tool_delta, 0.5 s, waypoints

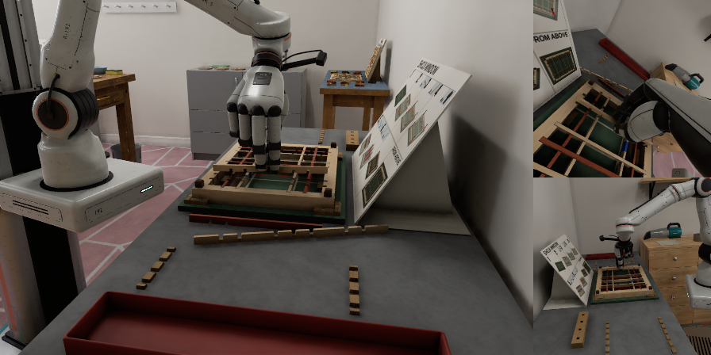R 6 254 794, -1 100 -5, -18 -5 -98, 1, tips 21 56 177, 34 77 178, 9 78 178, -14 58 84, -30 58 76. Camera 314, 0 34 94, 100 0 0

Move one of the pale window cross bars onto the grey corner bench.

R500501489500500500499t502517494i498492497m499492497r499503495l500501496
